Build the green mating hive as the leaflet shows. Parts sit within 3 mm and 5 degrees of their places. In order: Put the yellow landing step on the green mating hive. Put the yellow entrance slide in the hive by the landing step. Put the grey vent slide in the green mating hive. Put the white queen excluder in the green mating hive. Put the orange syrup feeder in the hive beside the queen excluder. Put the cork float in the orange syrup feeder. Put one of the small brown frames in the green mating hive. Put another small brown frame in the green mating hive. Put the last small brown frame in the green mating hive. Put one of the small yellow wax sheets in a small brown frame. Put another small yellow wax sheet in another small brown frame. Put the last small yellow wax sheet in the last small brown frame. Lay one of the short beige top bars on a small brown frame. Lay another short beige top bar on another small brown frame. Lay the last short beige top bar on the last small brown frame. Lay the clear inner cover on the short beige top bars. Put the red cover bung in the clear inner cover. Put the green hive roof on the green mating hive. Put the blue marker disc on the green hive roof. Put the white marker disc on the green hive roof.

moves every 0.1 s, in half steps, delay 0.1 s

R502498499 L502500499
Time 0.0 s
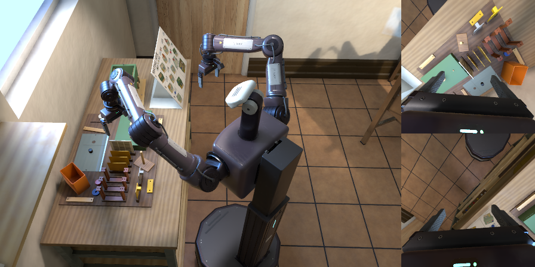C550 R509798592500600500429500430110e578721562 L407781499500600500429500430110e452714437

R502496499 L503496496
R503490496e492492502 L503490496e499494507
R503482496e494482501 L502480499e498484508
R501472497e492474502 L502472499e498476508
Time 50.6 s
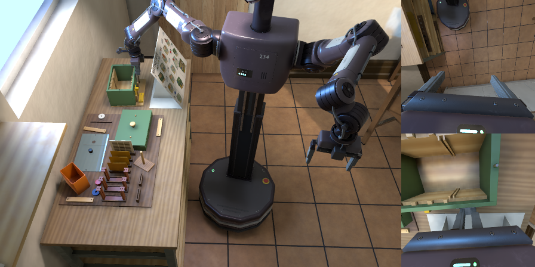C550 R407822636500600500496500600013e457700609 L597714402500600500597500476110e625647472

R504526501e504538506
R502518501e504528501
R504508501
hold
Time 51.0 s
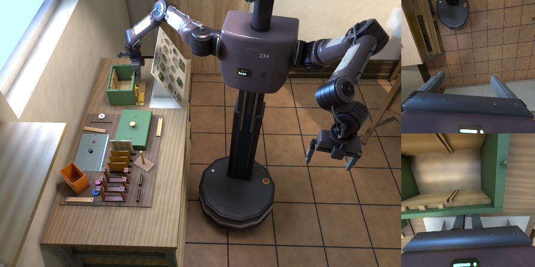C550 R407827636500600500496500600014e458706609 L596714402500600500597500476110e625647472

hold
R502500501
hold
hold
R502500501500500500511
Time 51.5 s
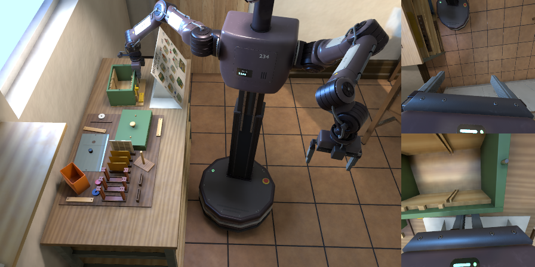C550 R407827636500600500496500600013e459706610 L597714403500600500597500476110e625647472

hold
hold
hold
hold
hold
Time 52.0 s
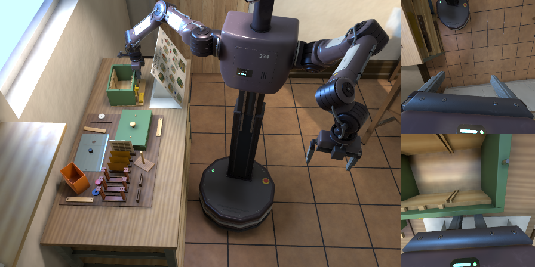C550 R407827636500600500496500600024e458707609 L596714403500600500597500476110e625647472

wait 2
R504474501
R502446501
R503420499
R503410488
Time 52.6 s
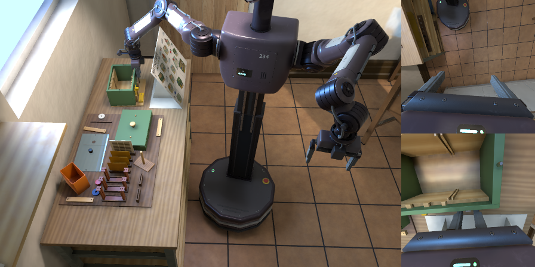C550 R407820636500600500496500600024e461698611 L596714403500600500597500476110e625647472

R502432453
R498466413498502499500e509466499
R494488392e503486499
R494498392500502500497e495496496
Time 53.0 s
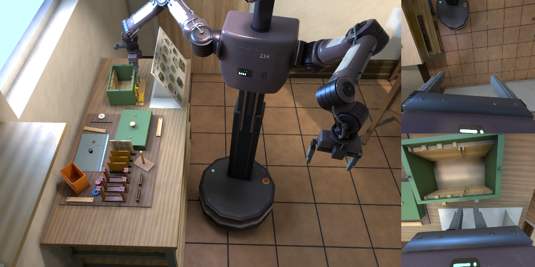C550 R407808625500600500496500600024e463689611 L597714403500600500597500476110e625647472

R495502390500502500500e488500493
R497500391e484506491
R497498391498502499500
R497500391
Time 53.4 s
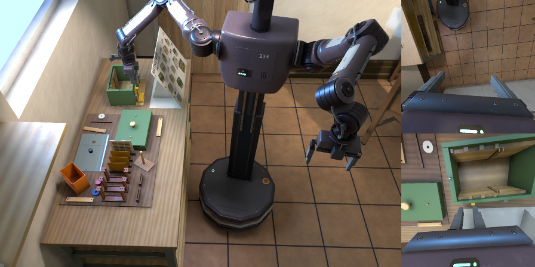C550 R405808598500600500498500600021e460689609 L596714402500600500597500476110e625647472

R497500391500502500500
R497500389500502500500e464520477
R495500388500502500500e461526474
R495500390499502502497e456524465
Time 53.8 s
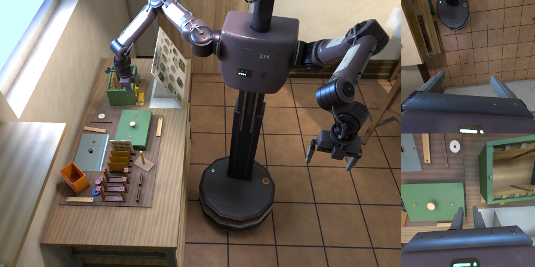C550 R404808577501600500499500600021e454691605 L597714402500600500597500476110e625647472

R496500393e453522457
R496500393500502500500e449524449
R497500391e448524442
R497500391498502499500e451524439
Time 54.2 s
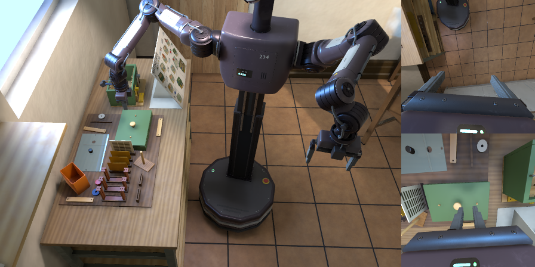C550 R402808549500600501501499600018e442697594 L596714402500600500597500476110e625647472

R497498391e453522434
R496498393499502502500e456520428
R495498399
R497498410500502500500
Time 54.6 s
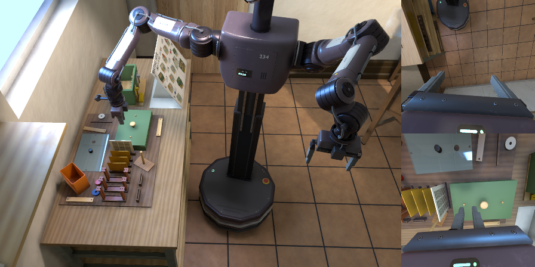C550 R401808528500600500502500600018e434701583 L596714402500600500597500476110e626647472

R501500429
R499498448
R499498465
R502498475
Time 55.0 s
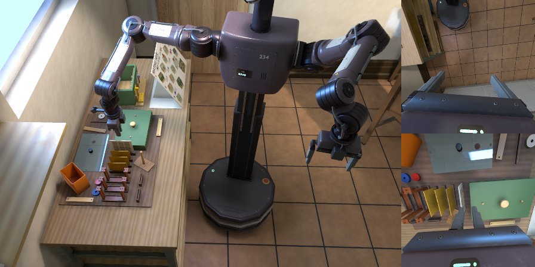C550 R400809511500600500503500600018e429703570 L596714402500600500597500476110e626647473

R503498488
hold
hold
R504514501
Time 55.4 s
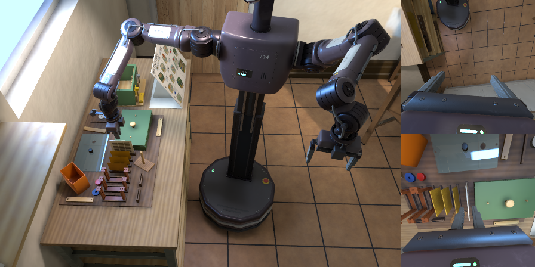C550 R400809508500600500503500600018e428704567 L596714402500600500597500476110e626647473

R504528501
R504536501
R504534501
R504530501
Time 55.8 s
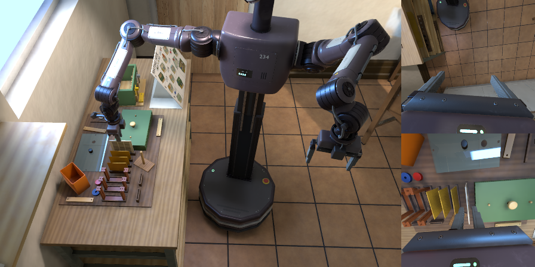C550 R400815508500600500503500600018e427705563 L596714402500600500597500476110e626647473

R503524503
R504512501
hold
hold
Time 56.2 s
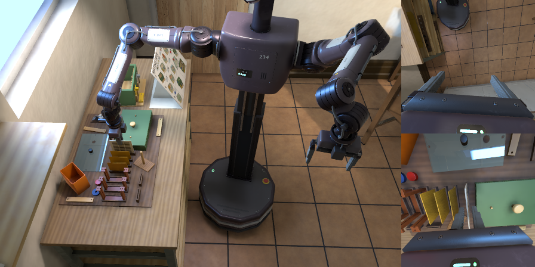C550 R400820508500600500503500600018e427705562 L596714402500600500597500476110e626647473

R501498503499500502482
hold
hold
hold
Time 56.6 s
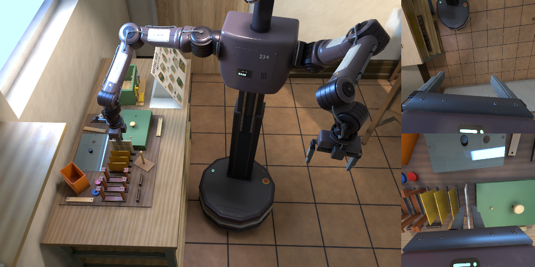C550 R400820508500600500503500600018e427705562 L596714402500600500597500476110e626647473

hold
hold
hold
hold
R504476501
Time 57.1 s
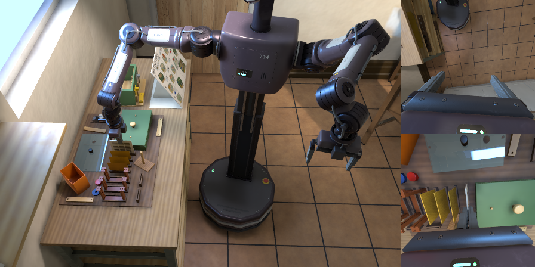C550 R400820508500600500503500600002e427705562 L596714402500600500597500476110e626647473

R504452501
R502432501
R503422510
R500428539
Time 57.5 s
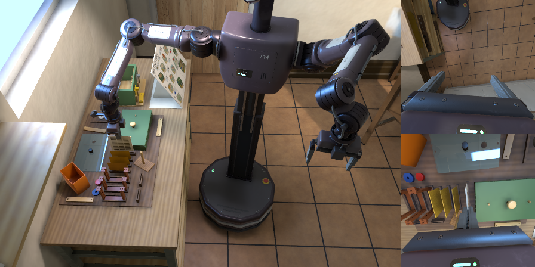C550 R400807508499600499503501600002e429703569 L596714402500600500597500476110e626647473

R496440569500498500500e523496561
R490456593e530500575
R490470604500498500500e537492575
R491478608501498503500e538474565
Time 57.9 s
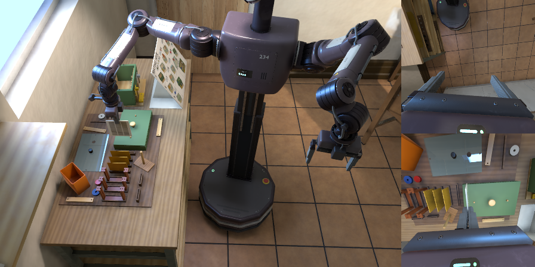C550 R398797524499600499502501600002e433702581 L596714402500600500597500476110e626647473

R492478607e540470557
R490476604
R490474604499498502500
R490474604e544462541
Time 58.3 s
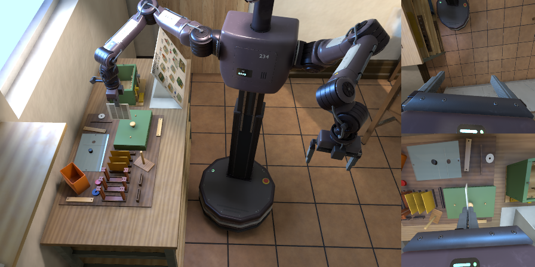C550 R395792549498600499501501600002e446695598 L597714402500600500597500476110e626647472

R492476607501498503500e539460531
R491476608e538470528
R490476606e537476526
R490478606501498503500e534482522
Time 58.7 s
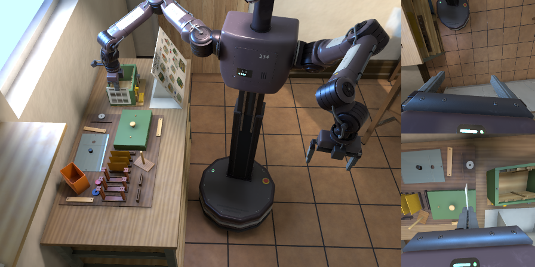C550 R393787570497600500500500600002e453689604 L597714403500600500597500476110e625647472

R492480607
R492484607499498502500
R491490608
R491496608501498503500
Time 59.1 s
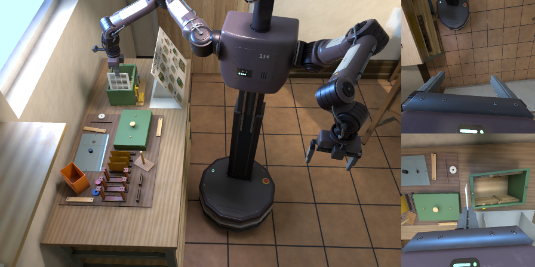C550 R390784596495600499498500600002e461684608 L597714402500600500597500476110e625647472

R490500606e505504504
R490500600
R492500589499500502500
R494498573501498503500
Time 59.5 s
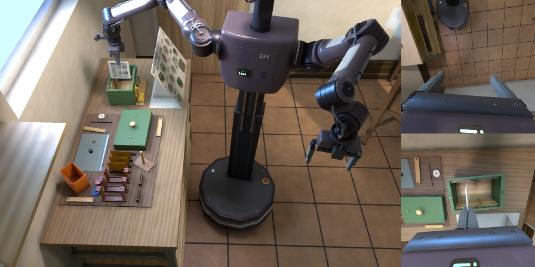C550 R388784615494600500497500600002e461685609 L596714403500600500597500476110e625647472

R497498557
R500498539
R502498522
R502498512
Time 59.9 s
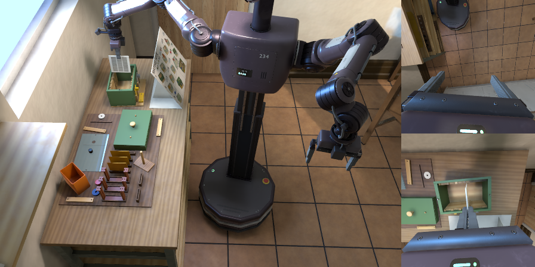C550 R386784627494600500496500600002e459686608 L596714402500600500597500476110e625647472

hold
hold
hold
R502514501
R502530501
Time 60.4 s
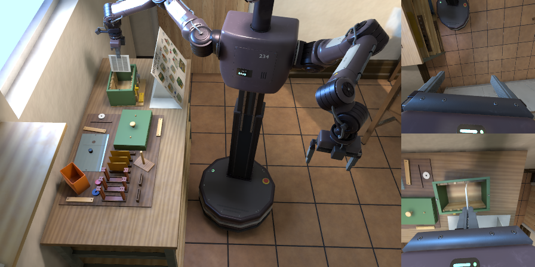C550 R386784627494600500496499600002e458687607 L596714402500600500597500476110e625647472

R502534501
R502530501
R502522501
R504514501
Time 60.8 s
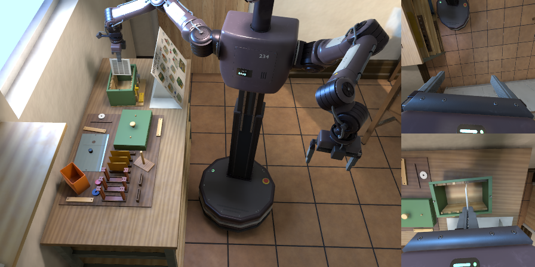C550 R386792627494600500496500600002e457690607 L596714403500600500597500476110e625647472

R506508502
R506506502
R506504502
R506504502
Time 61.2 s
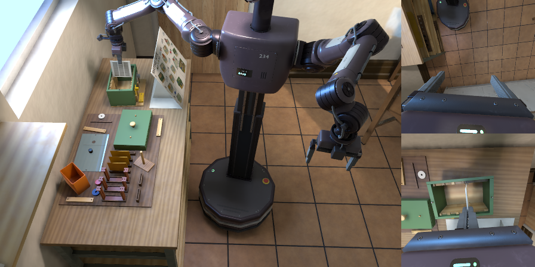C550 R387794627494600500496499600002e457691607 L597714402500600500597500476110e625647472

R502508501499500497500
R497510501498500495500
R500506500500500496500
R502500501
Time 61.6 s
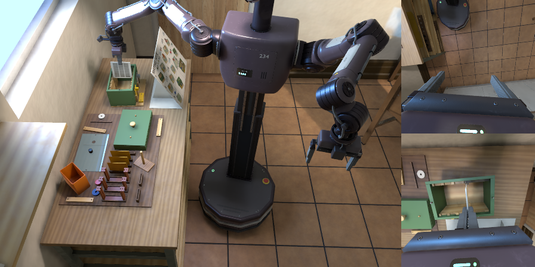C550 R386796627495600499496500600002e455693606 L597714403500600500597500476110e625647472

hold
hold
R499514502499500497500
R497532501500500494500
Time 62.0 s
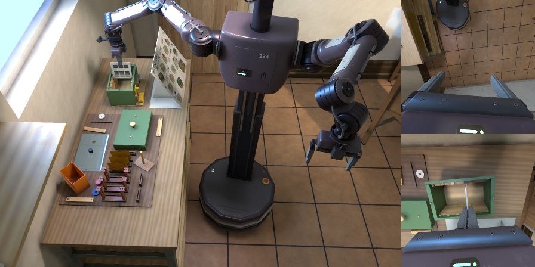C550 R386796627496600500497500600002e453694605 L597714402500600500597500476110e625647472

R496544500500500494500
R498550499
R500554500
R504554501
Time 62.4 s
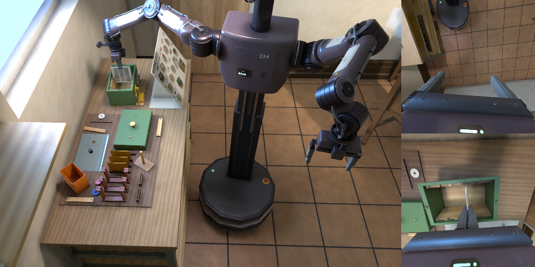C550 R385805627500600500497500600002e449700602 L596714402500600500597500476110e625647472

R504546501500500500500
R502538501
R502528501
R502520501
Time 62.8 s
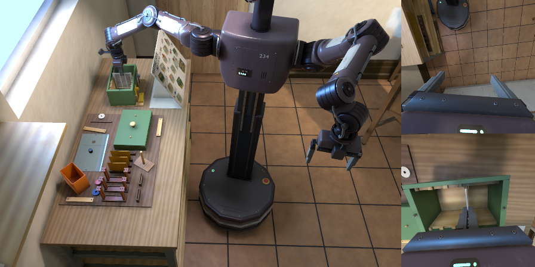C550 R385816627500600500496500600002e446708599 L597714403500600500597500476110e625647472

hold
hold
hold
hold
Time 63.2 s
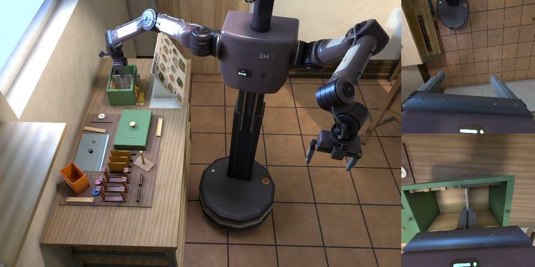C550 R385819627500600500496500600002e445710598 L597714402500600500597500476110e625647472

R502500501500500500511
hold
hold
hold
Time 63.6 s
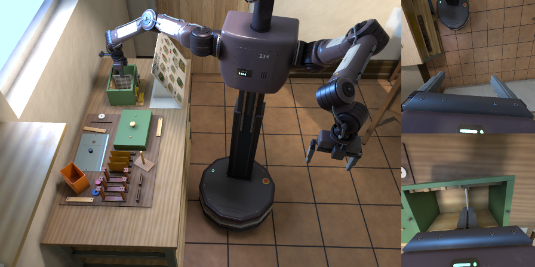C550 R385819627500600500496500600010e445711598 L597714402500600500597500476110e625647472

hold
hold
hold
hold
R506478502
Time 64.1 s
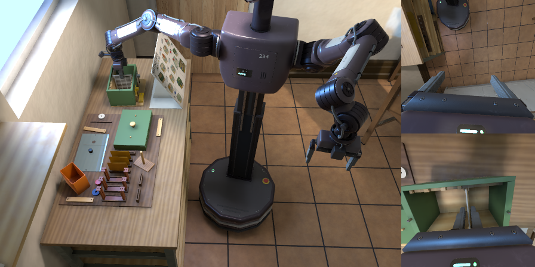C550 R385819627500600500496500600013e445711598 L596714402500600500597500476110e625647472

R504460501
R505452504
R504454501e508476512
R502464501
